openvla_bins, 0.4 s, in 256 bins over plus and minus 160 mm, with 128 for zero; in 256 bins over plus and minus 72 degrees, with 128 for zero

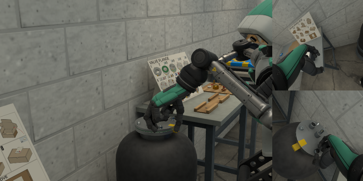R 175 135 1547, 3 96 26, -100 0 10, 13, tips 17 27 106, 17 67 108, 6 44 74, -10 40 66, -21 39 59. L 84 103 908, 4 96 26, 98 1 -19, 44, tips 15 -17 125, 24 -76 125, 6 -77 125, -10 -40 66, -22 -39 60. Base. Camera 567, -3 -97 -26

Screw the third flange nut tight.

129 128 128 128 128 128 12 128 132 128 129 123 128 128 128 128 128 128 128 128 128 128 128 128 128 128 128 128 117 128 128 128 128 128 128 128 128 128 128 128 128 128 128 128 128 128 128
